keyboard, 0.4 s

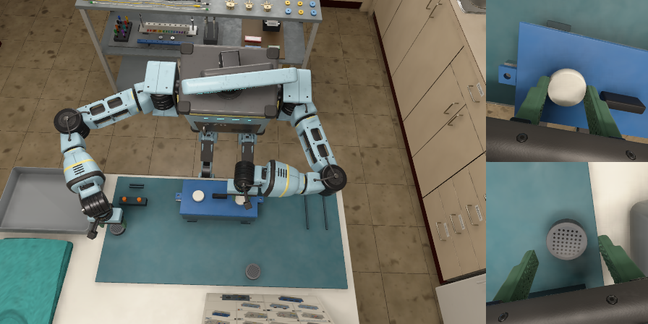R -431 1286 415, 0 100 -1, -100 0 1, 74. L 59 1225 512, -1 100 0, -100 -1 3, 43. Base. Camera 1358, 5 88 48, 100 -5 0

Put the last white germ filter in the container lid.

L> a1 f3 w5 k2 x3
